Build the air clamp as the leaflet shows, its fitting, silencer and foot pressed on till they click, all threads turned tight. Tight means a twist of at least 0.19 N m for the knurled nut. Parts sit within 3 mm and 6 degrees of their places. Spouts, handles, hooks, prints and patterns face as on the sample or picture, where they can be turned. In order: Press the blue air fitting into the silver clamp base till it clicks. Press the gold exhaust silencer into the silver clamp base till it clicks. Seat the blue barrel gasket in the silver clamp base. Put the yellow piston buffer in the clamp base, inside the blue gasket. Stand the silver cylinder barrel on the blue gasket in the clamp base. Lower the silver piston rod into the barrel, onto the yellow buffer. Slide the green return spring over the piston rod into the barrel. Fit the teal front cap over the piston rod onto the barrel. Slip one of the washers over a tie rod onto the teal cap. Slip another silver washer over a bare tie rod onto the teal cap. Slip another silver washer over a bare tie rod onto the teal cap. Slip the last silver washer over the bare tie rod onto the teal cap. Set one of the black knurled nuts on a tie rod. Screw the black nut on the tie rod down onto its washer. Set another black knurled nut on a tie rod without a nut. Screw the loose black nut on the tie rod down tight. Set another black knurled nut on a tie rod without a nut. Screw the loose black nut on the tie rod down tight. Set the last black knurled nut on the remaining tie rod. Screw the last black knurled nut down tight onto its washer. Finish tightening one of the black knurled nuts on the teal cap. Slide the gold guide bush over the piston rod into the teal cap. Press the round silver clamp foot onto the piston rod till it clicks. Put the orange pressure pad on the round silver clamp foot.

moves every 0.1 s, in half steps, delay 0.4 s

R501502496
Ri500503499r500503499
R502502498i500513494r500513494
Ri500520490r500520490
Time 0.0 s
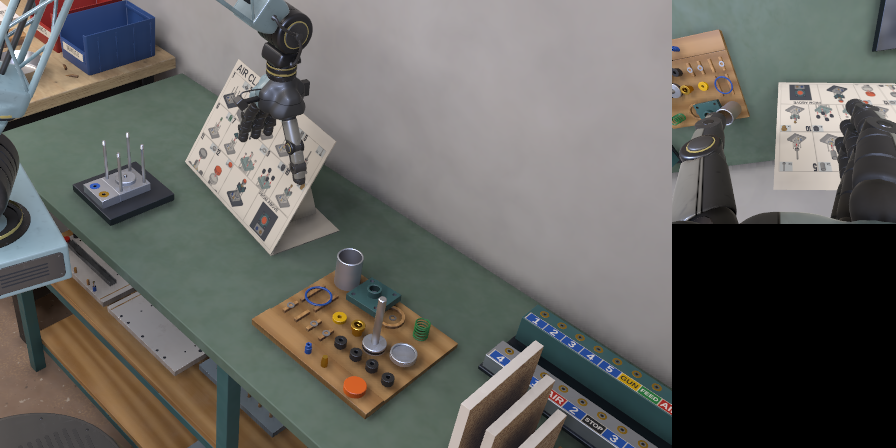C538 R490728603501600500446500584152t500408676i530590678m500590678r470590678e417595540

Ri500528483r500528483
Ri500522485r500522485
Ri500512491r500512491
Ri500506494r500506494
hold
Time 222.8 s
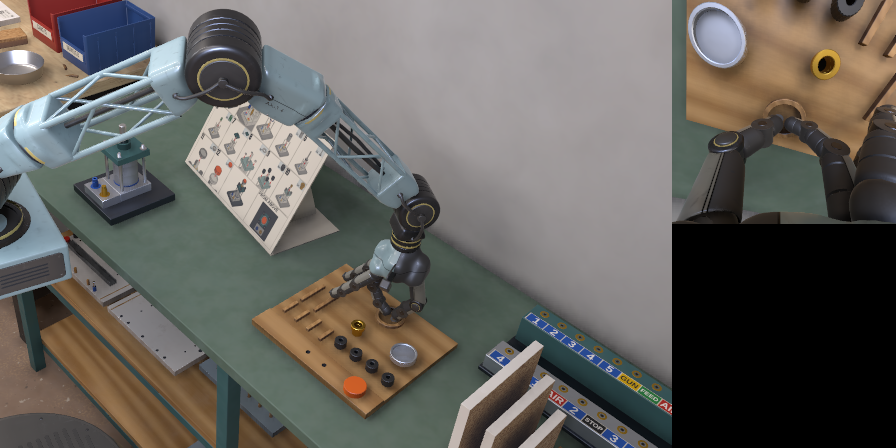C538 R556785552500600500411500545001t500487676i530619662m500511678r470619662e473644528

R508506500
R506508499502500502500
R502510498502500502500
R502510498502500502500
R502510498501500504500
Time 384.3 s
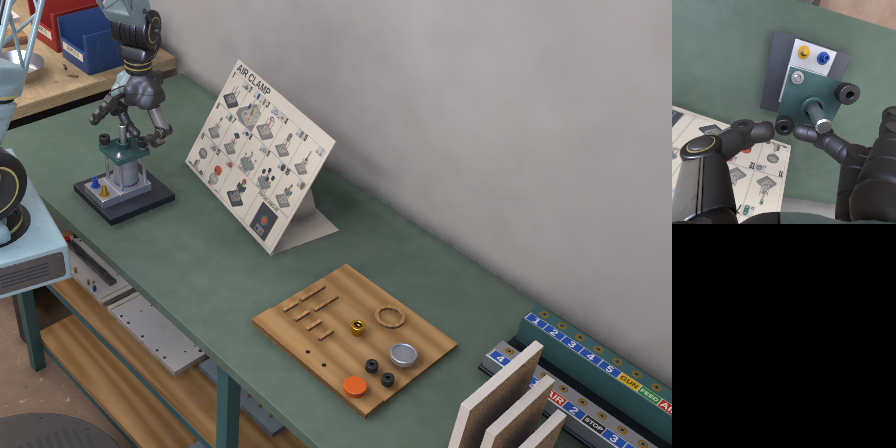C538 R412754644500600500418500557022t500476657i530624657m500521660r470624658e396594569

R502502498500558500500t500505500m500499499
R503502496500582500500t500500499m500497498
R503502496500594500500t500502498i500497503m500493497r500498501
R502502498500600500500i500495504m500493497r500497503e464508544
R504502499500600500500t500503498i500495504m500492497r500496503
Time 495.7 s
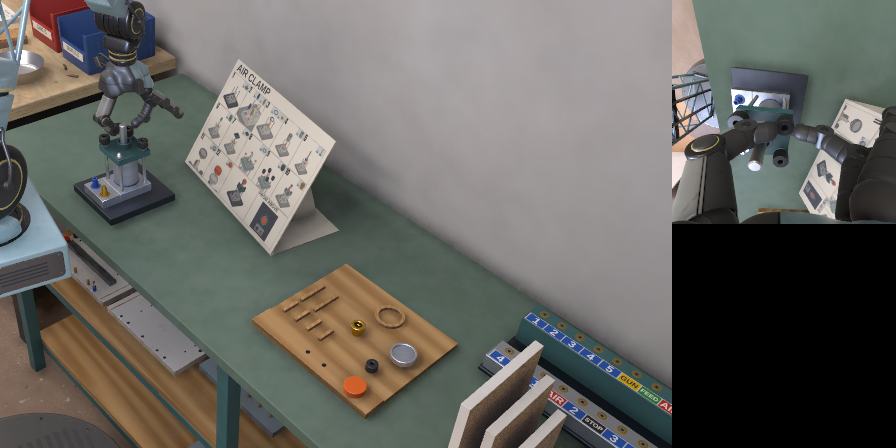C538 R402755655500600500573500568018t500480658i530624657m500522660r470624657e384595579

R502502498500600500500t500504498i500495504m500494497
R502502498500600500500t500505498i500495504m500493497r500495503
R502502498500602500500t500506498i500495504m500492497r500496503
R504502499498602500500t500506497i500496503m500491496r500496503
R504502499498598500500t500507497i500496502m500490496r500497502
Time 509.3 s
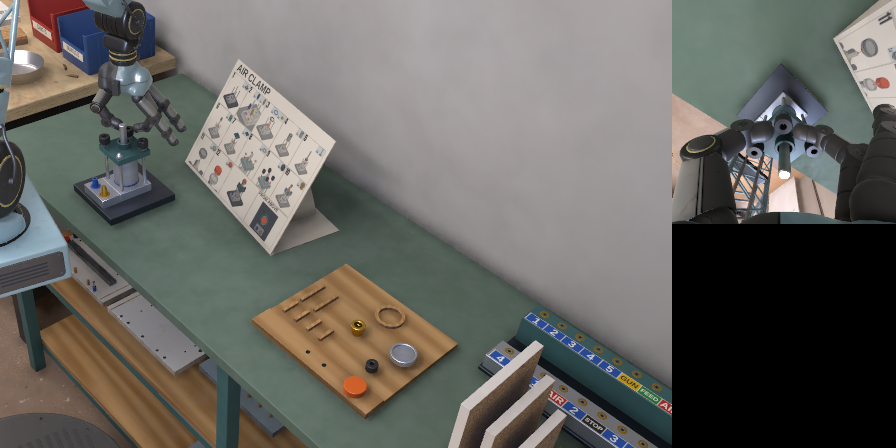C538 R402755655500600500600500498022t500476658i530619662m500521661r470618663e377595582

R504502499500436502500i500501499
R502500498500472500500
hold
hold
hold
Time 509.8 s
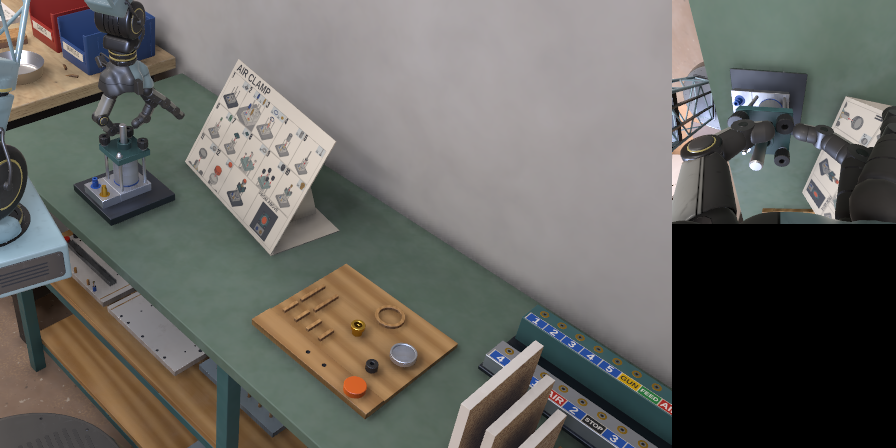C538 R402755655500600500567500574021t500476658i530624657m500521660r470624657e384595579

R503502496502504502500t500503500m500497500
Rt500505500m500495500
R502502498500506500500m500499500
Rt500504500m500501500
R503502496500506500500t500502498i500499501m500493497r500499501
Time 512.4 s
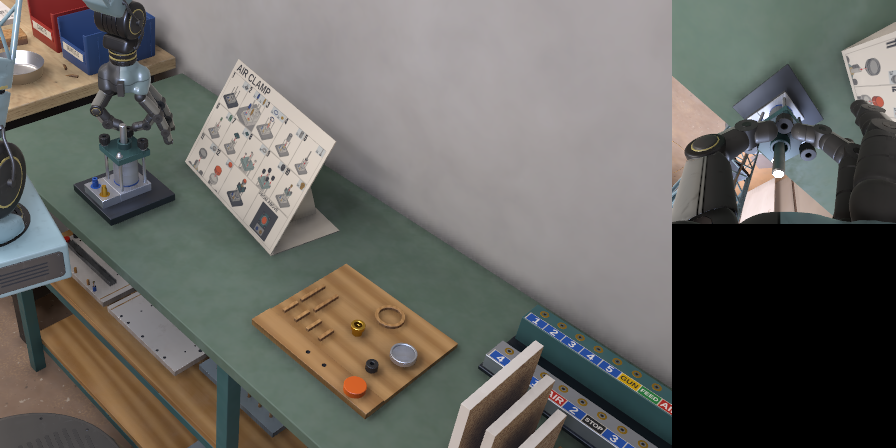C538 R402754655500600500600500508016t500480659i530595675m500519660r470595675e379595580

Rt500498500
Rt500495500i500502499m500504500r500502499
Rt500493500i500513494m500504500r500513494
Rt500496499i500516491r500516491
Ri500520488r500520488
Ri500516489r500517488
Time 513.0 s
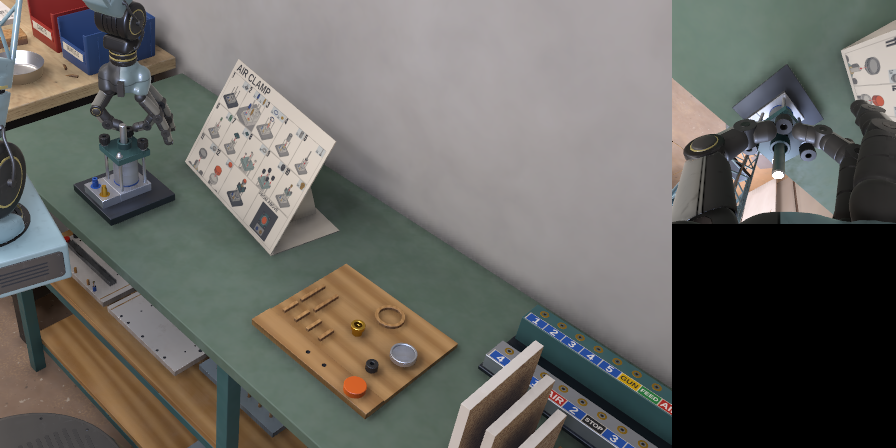C538 R402755655500600500600500506018t500479659i530595675m500520661r470595675e379595581

Ri500512491
Ri500507494r500507494
Ri500504496
Ri500503498
Rr500501499
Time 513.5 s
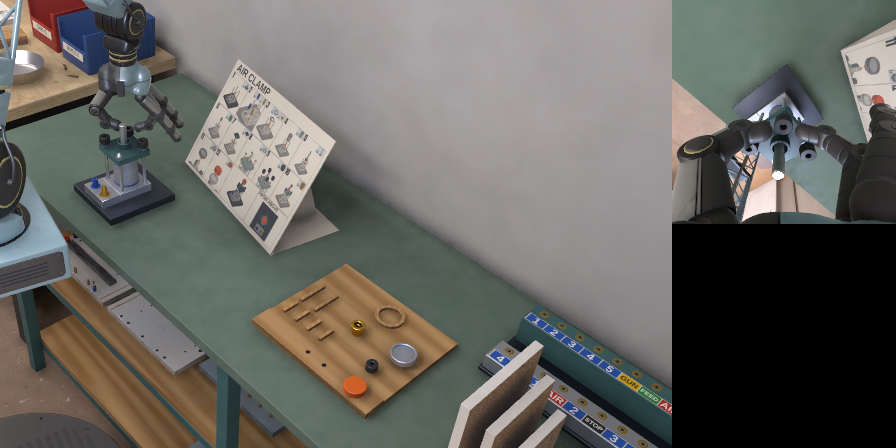C538 R402755655500600500600500506027t500474658i530617664m500524661r470617663e379595581

Rr500501499
hold
R502490498
R503474496
R508450491
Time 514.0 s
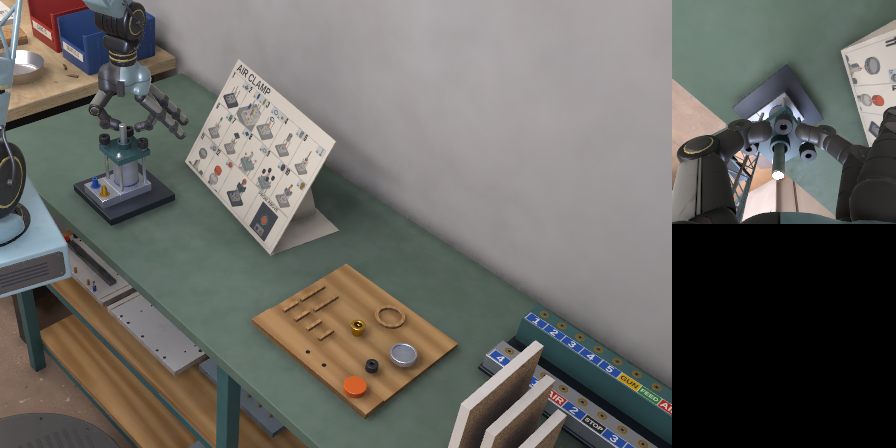C538 R402755655500600500600500506027t500473658i530625657m500524661r470624657e379595581

R515430485500502500500
R533426470
R550434453500504500500
R566456438498504502500
R576478428498506502500
R581500423498506500500
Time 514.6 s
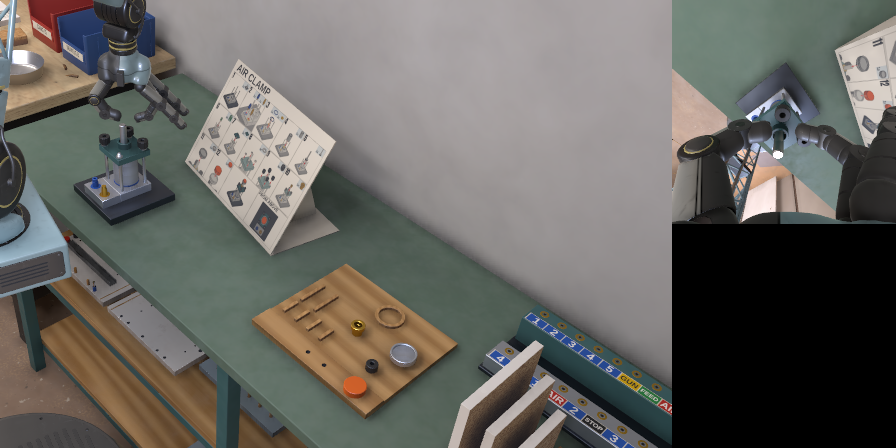C538 R403746654500600501600500506027t500473658i530625657m500524661r470625657e377592573

R584512421500506500500
R584520421500506500500
R584526419498506500500
R584530419498506500500
R582530419498506500500
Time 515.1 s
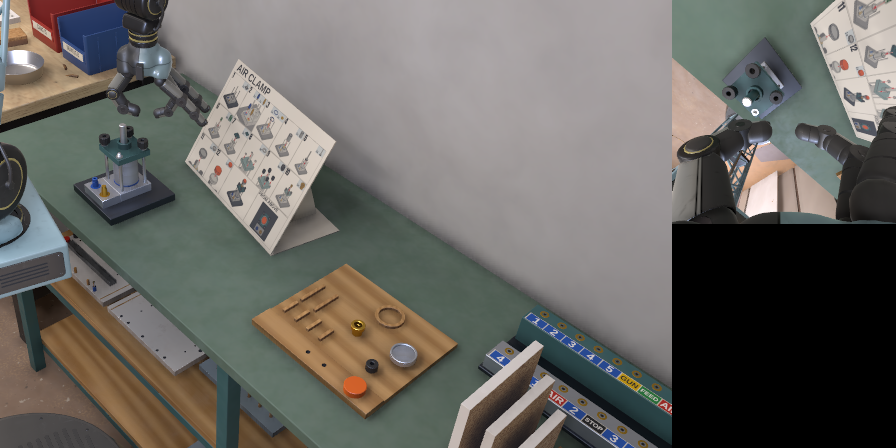C538 R418735639500600500600500502027t500473658i530625657m500524661r470625657e378588559

R584530419
R584530419500506500500
R582532419500506500500
R584530419498506498500
R584530419498506498500e531514527
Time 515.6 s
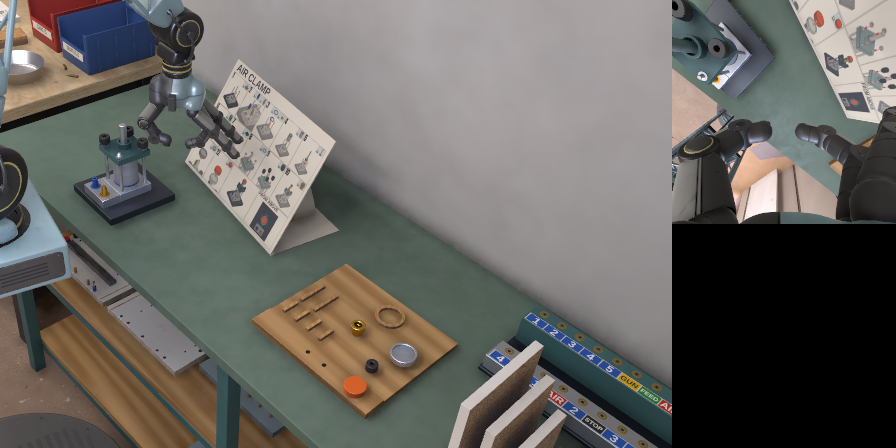C538 R439741619500600500600500497027t500473658i530625657m500524661r470625657e385588558

R582530421500506500500
R584530421500506500500
R584530419498506500500
R582532419498506498500
R584532421500506498500
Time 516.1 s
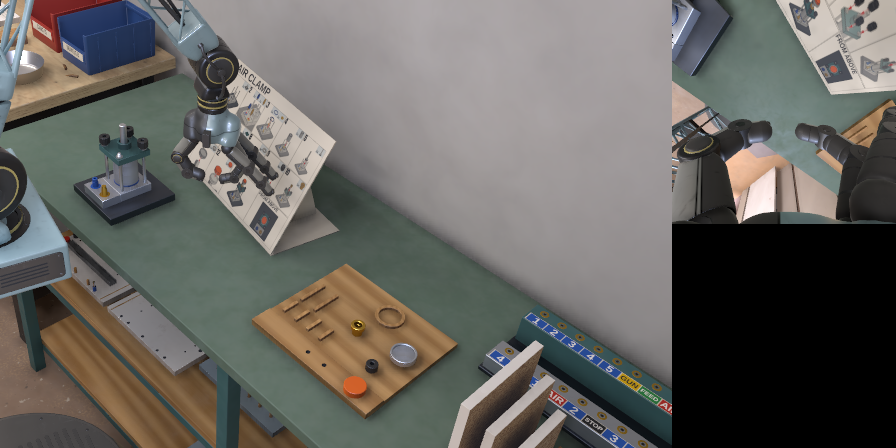C538 R459748599500600500600500492027t500473658i530625657m500524661r470625657e396591560

R582530421500506500500
R584530419500506500500
R582530419498506498500
R582530419498506498500
R582530419498506500500
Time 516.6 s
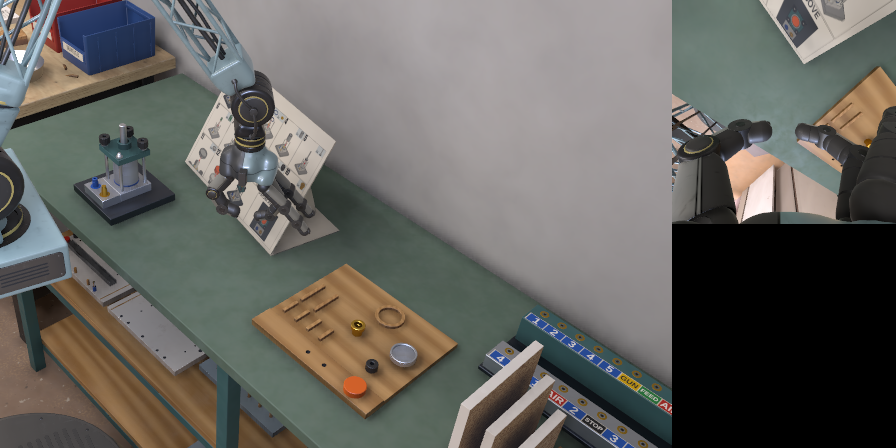C538 R480755579500600500599500487027t500473658i530625657m500524661r470625657e413596560

R584532419500506500500
R584532419500506498500
R582530421500506498500
R582530421500506498500
R581530423498506498500
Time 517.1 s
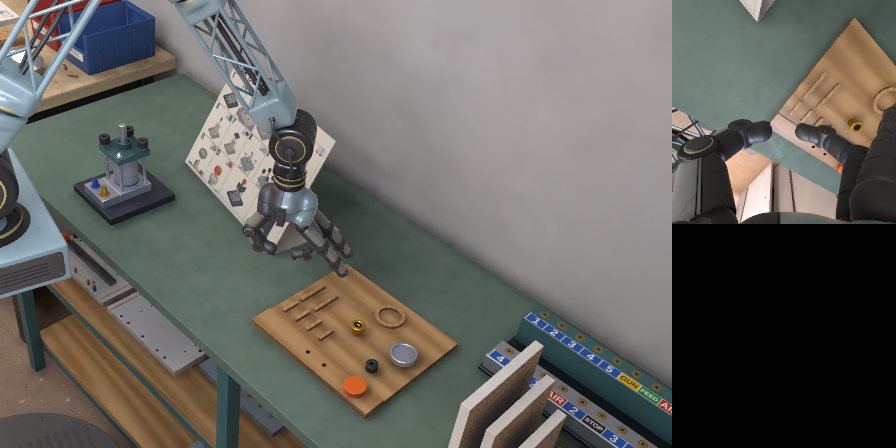C538 R500762559499600500598501482027t500473658i530625657m500524661r470625657e431605556

R581530423498506498500
R579530424
R576530428500504500500
R572530429500506500500e531532498
R566526436
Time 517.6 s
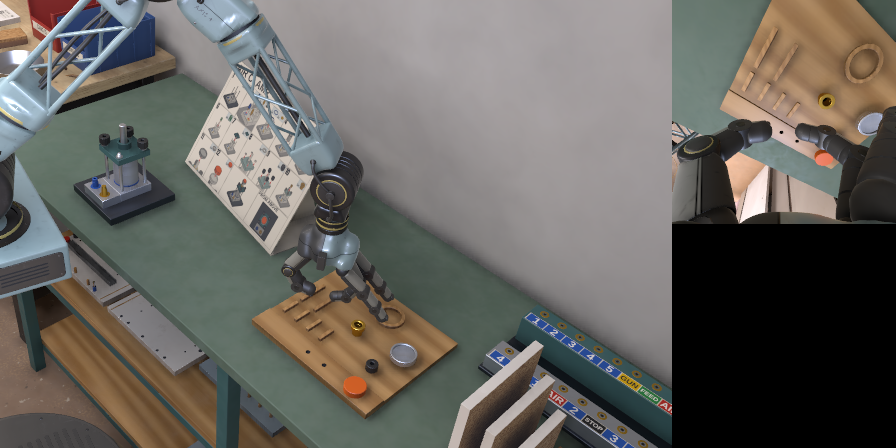C538 R521769538500600500597500477027t500473658i530625657m500524661r470625657e448616548

R556524446500504498500
R543520460
R528518473
R517514487498502498500
hold
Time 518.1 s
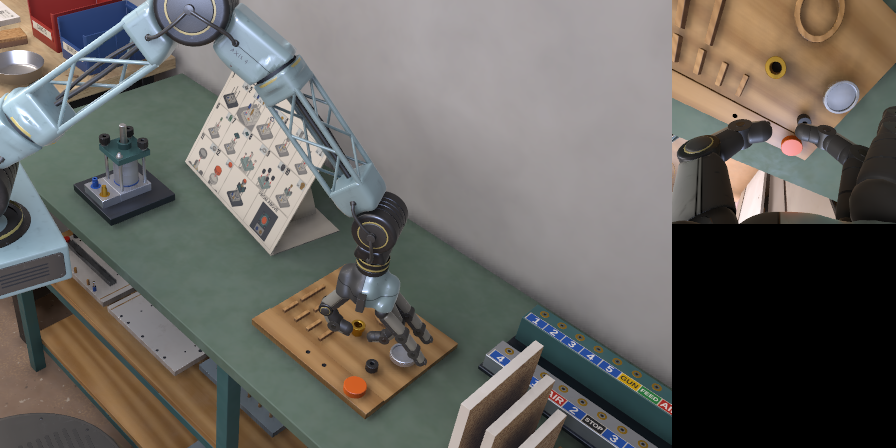C538 R539776520499600500596501472027t500473658i530625657m500524661r470625657e463629540

hold
hold
hold
hold
hold
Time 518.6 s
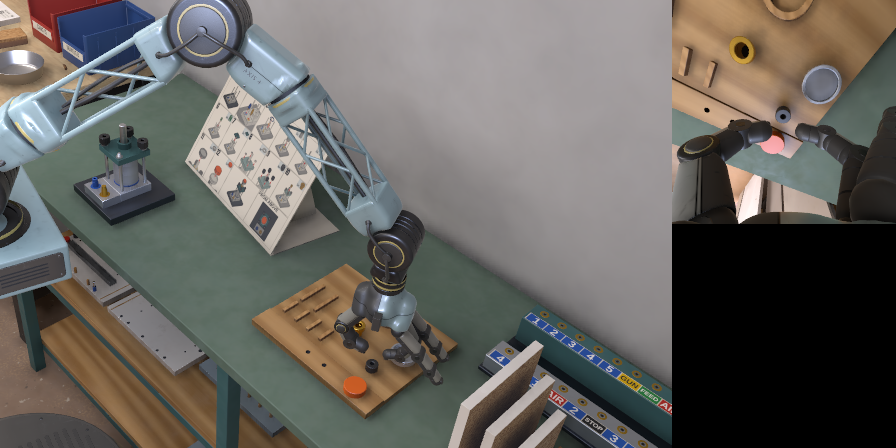C538 R545779515500600500596500471028t500473658i530625657m500524661r470625657e467635537

R500504498
hold
hold
hold
R504514501m500499499
R504524499t500501500
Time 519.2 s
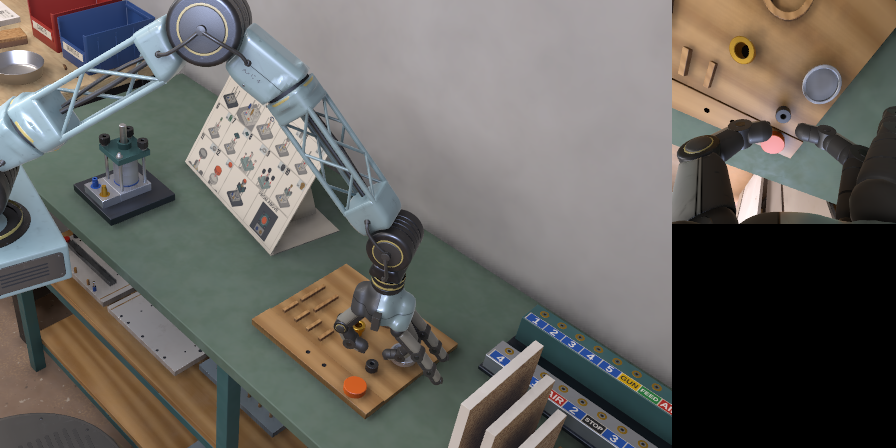C538 R545779514501600500596499471028t500473658i530625657m500524661r470625657e467634537

R504534499502500502500
R502536498
R502532500t500501500
R504522501
hold
R502506498
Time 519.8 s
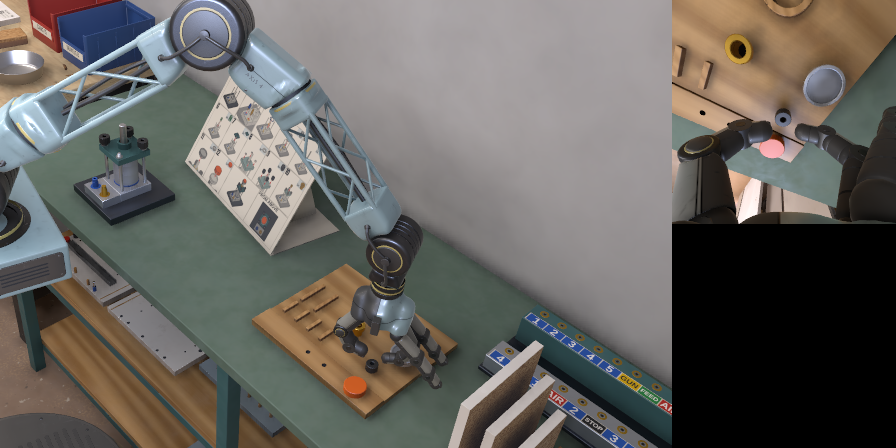C538 R545782514500600500596500471026t500474658i530625657m500524660r470625657e469636536

R502504498
R502504498
hold
Rt500503500m500497500
R502506498t500505500m500495500
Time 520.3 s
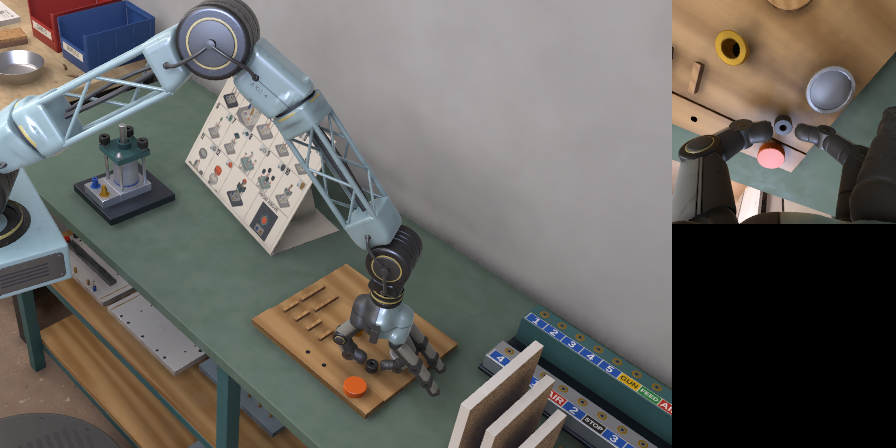C538 R545787515500600500596500471026t500474658i530625657m500524660r470625657e470639536

hold
Rt500504500m500495500
Rt500498500m500499500
Rt500501499i500499501m500495498r500497502
Ri500497503r500496504
R502502498t500503499i500496503m500495498r500496504
R502488500i500496503r500496504
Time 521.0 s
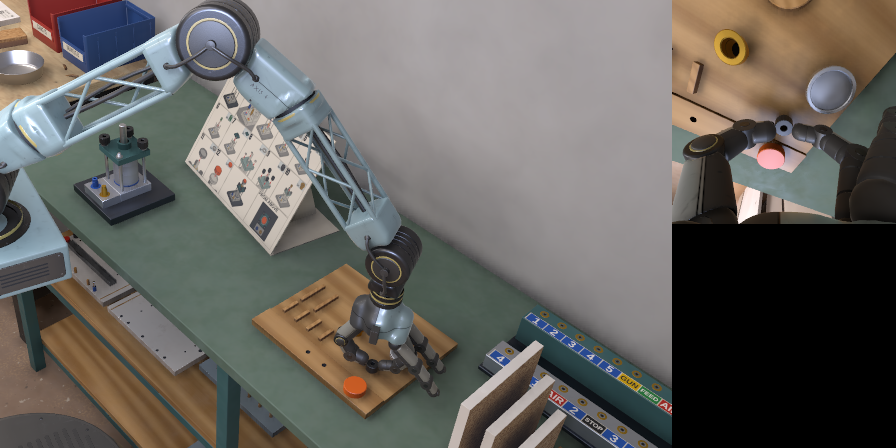C538 R545787515500600500596500471018t500478658i530625657m500520660r470625657e470639536

R500470502500498500500r500495504
R487446512500494500500t500504498i500495504m500494498
R473430523500492500500t500505498i500494505r500497502
R453430539500488502500i500493505m500493497r500496503
R439442551500484502500t500506497m500492496r500495503
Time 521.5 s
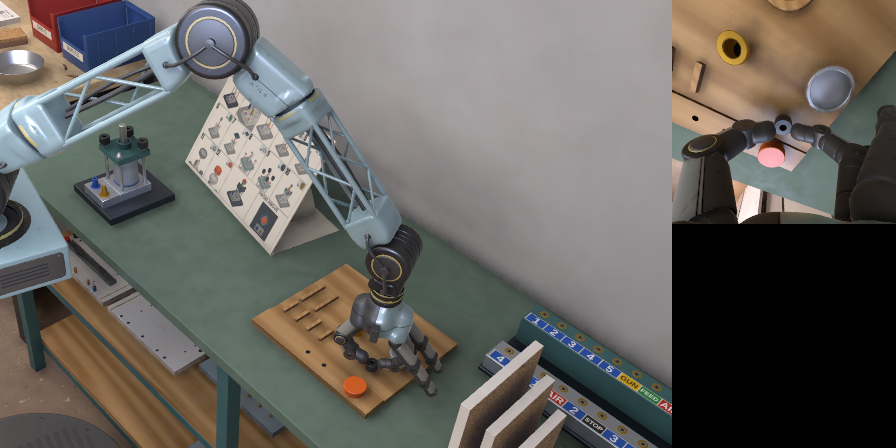C538 R545785515500600500596500471017t500478658i530620661m500518660r470620661e470639536

R426458562500482502500t500506497i500496502m500490496r500494504
R419468565500480502500t500507497i500497502m500490495r500495503
R416474569500478502500t500507496i500497502m500489494r500496502
R414480570500478502500t500508496i500496503m500488494r500497502
R414486572500478502500t500509496m500487494r500497502
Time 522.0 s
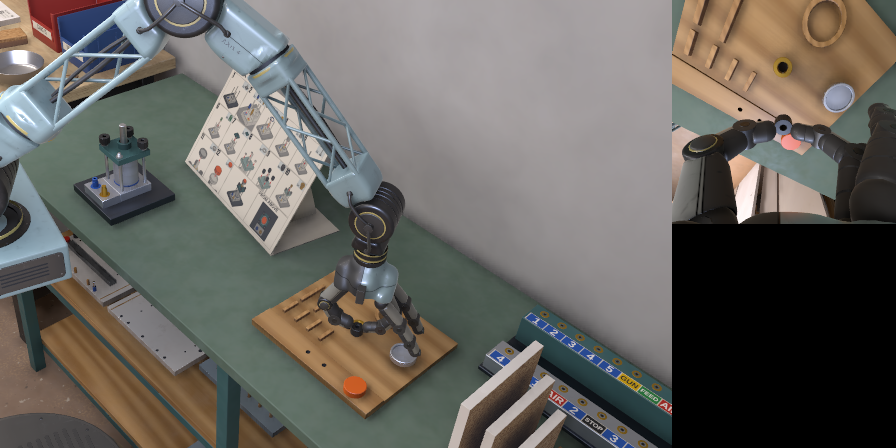C538 R534769524500600500598500480017t500478658i530612667m500518660r470613666e458624540

R411488574502478502500t500509495i500496502m500486493r500497502
R411488574502476502500i500496502r500496502
R411488574500478502500t500510495i500496502m500485492r500496502
R411488574500478502500t500510494i500497502m500484491r500496502
R411488574500478502500
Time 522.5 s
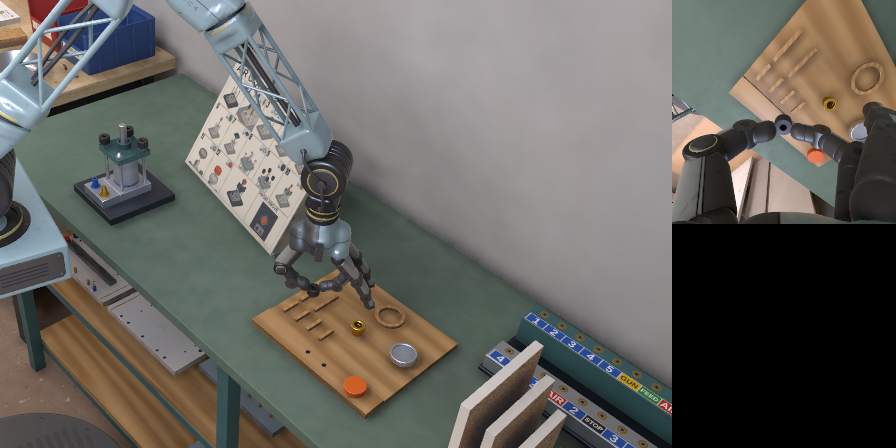C538 R512763542500600500600500499017t500478658i530607670m500518661r470607670e441610546

R411486574502478502500t500511494i500497502m500482490r500497502
R412488572502476502500t500512494i500496502r500497502
R412488572502476502500t500512493i500496502m500481489r500496502
R411488574500478502500
R411488574500478502500t500513493i500496502m500480489r500496502
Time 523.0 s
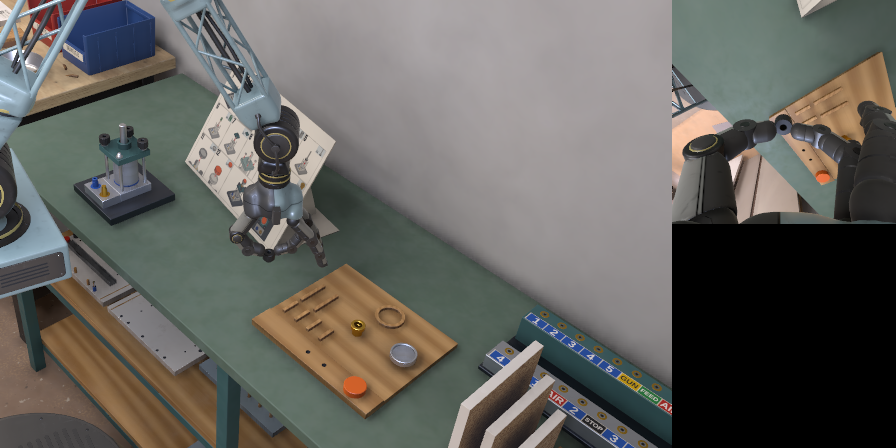C538 R489759561500600499598500519017t500478658i530603673m500518661r470602672e425600551

R413488574502478502500
R414488572502478502500
R412488572502478502500
R411488574502476502500i500498501r500498501
R411486574502476500500
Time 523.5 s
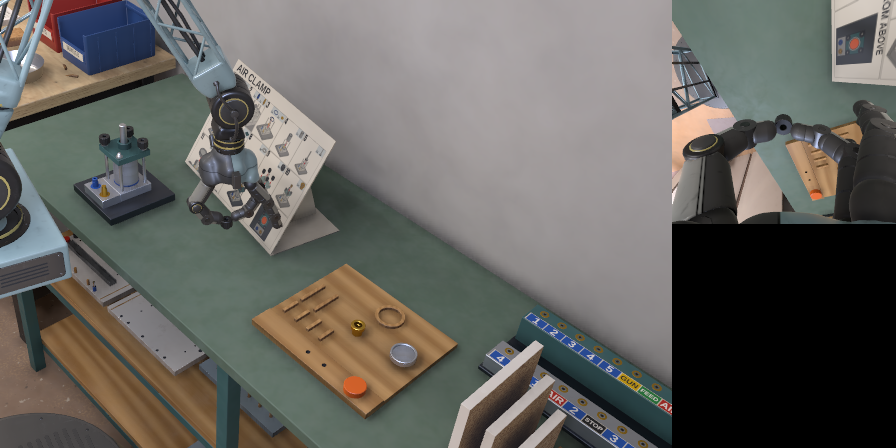C538 R466755580500600499592500539016t500478659i530597675m500518661r470597675e408593553

R412488572500478502500
R412486572500478502500
R414488572502478502500
R416488572502478502500
R416490570502478502500
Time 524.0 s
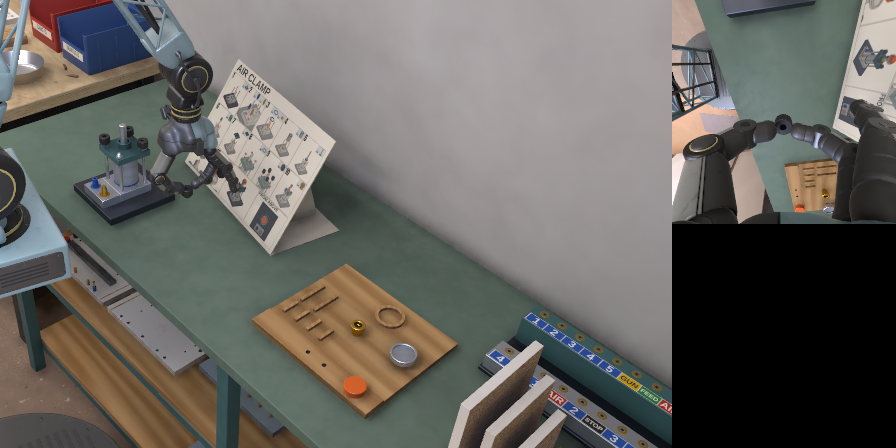C538 R442752599501600500582500557016t500478659i530595676m500518661r470595676e394589553

R418492569502478502500
R421496565502480502500
R426498562502480502500
R435506556502482502500
R446512546502486502500
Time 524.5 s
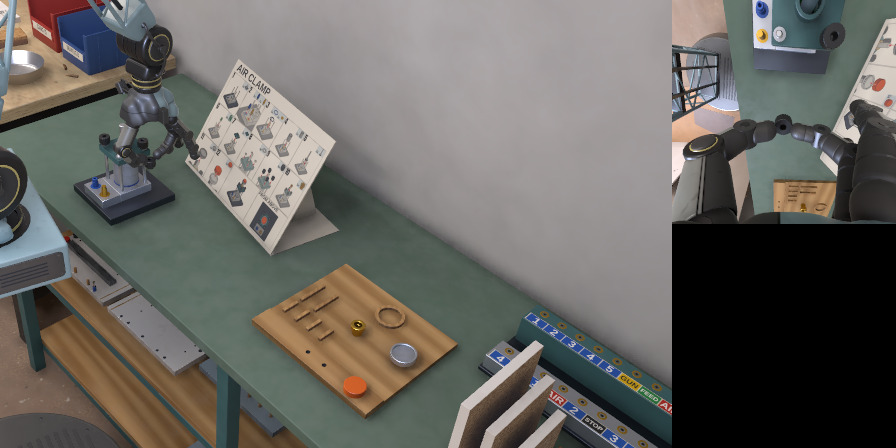C538 R420748618500600499570500571016t500478659i530595677m500518661r470595676e384587554

R466518528502492500500
R485520513502496500500e497516555
R498514502
hold
hold
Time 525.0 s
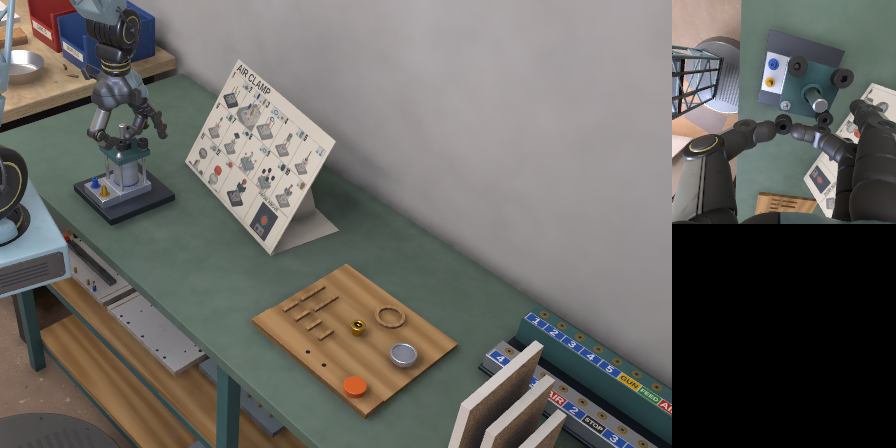C538 R402749633500600499558501581016t500478659i530595677m500518661r470595676e381588560

hold
R504502499
hold
hold
hold
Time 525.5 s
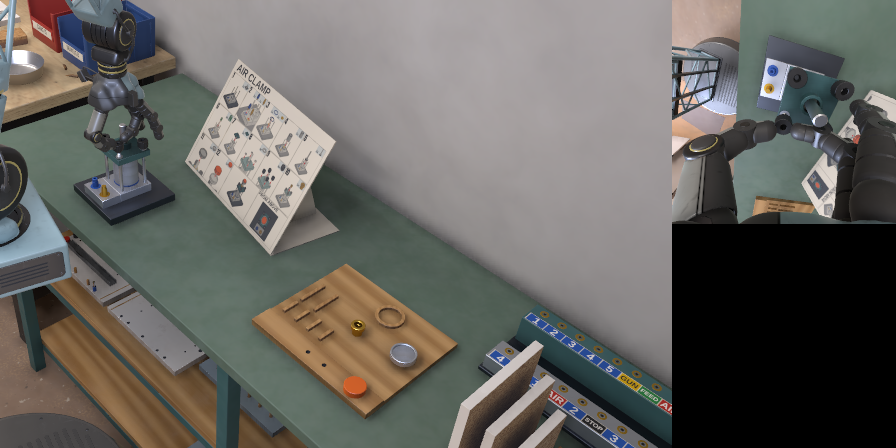C538 R401751634500600500557500582016t500478659i530595677m500518661r470595676e381589563

R505500497
hold
hold
hold
R502506498
R502512498
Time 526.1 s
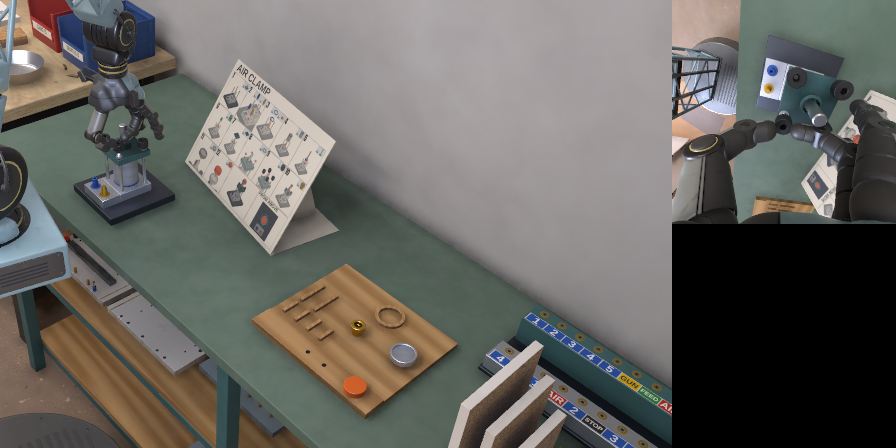C538 R401751634500600500557500582016t500478659i530595677m500518661r470595676e381589563

R502516498
R502514498
hold
R502504498
hold
hold
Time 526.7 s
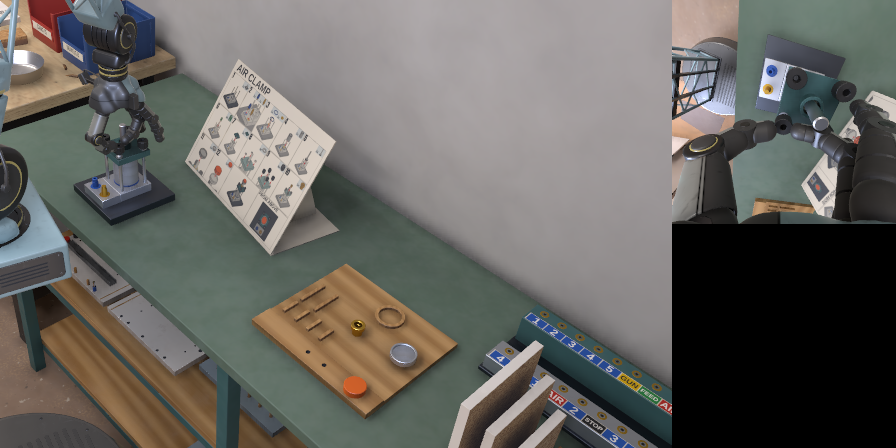C538 R401753634500600500558500582016t500478659i530595677m500518661r470595676e382589564

hold
R504504499500508500500
R504504499500532500500
R502506498500558500500
R502504498500578500500
R502504498500590500500
R504504499500598500500
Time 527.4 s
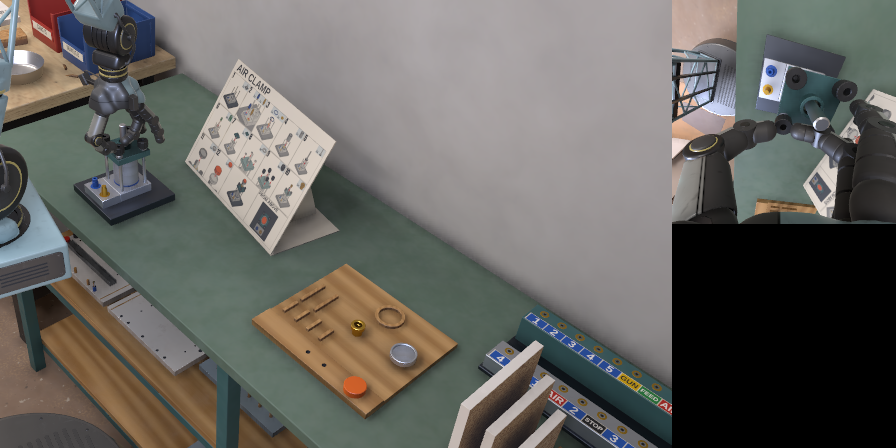C538 R401753634500600500561500579016t500478659i530595677m500518661r470595676e382590565

R504504499500600500500
R504504501500598500500
R504504501500598500500
R504504501502598500500
R504504501500598500500
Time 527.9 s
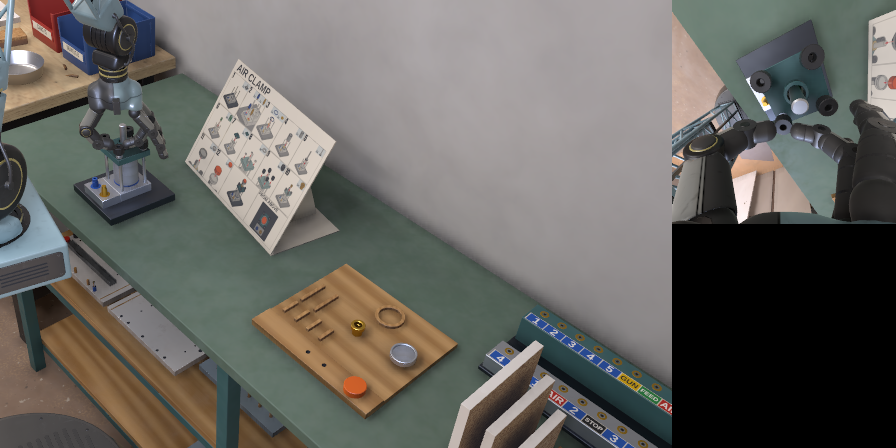C538 R401753634500600500598500518016t500478659i530595677m500518661r470595676e379590566

R504504501500598500500
R506504501500582500500
R506504501500546500500
hold
hold
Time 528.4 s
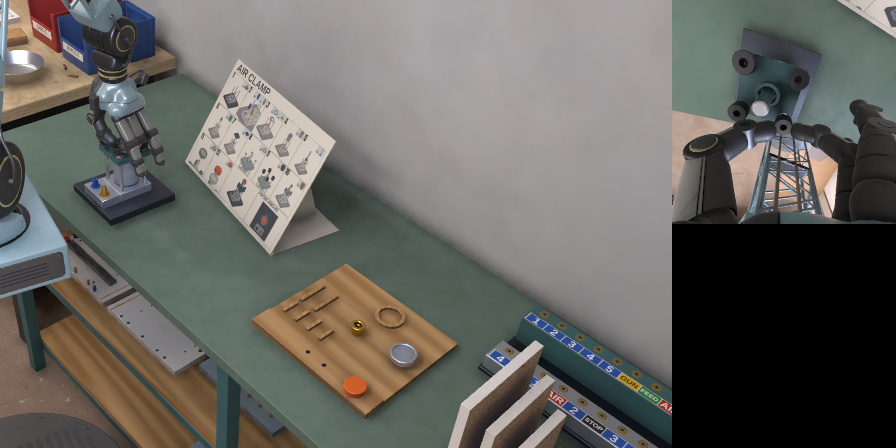C538 R401753634500600500578501438016t500479659i530595677m500518661r470595676e375590567

R506504501500498500500t500510494m500484491
R504504499500496500500t500504498m500493497
R504504499500494500500t500499500m500500501
R504504499500490500500m500501500
R504504499500472500500t500499500
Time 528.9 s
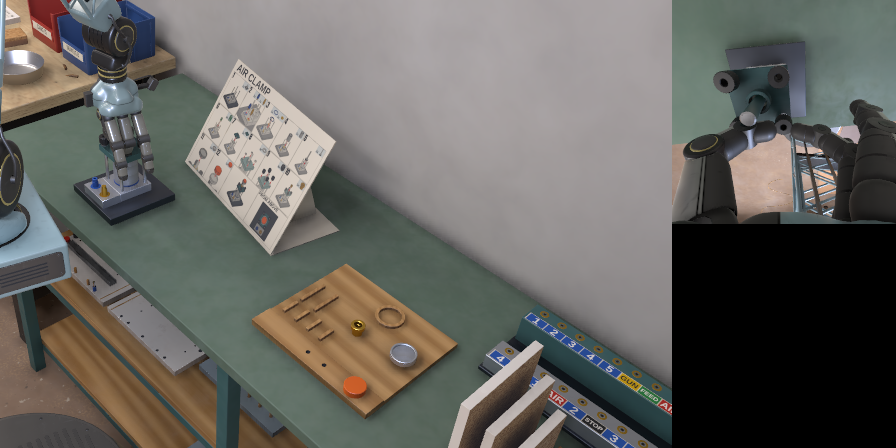C538 R401753634500600500558500418016t500479659i530595677m500518661r470595676e372590568

R504504499500448500500t500498500m500502500
R504504499500424500500t500497500m500503500
R504502499500410502500m500503500
R504502499500404502500i500509496m500502500r500509496
R505502497500402502500t500500499i500517491r500519490
